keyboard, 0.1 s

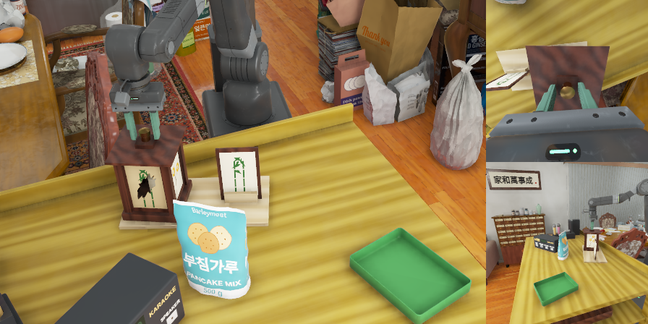R -284 816 1213, 0 100 0, -100 0 6, 42. Camera 1906, -5 60 80, 100 8 0

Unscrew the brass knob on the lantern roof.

> x26
